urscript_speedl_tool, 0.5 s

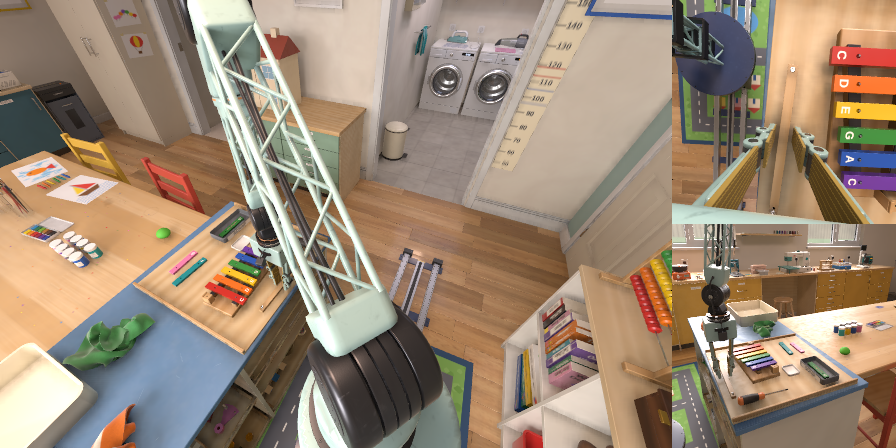R -203 853 579, 0 100 0, -87 0 49, 33. Camera 1648, 0 69 72, 100 0 0

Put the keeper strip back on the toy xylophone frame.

speedl(in_tool([0.000, 0.000, 0.000, 0.00, 0.00, 0.00]), a=5)
rq_move(255)
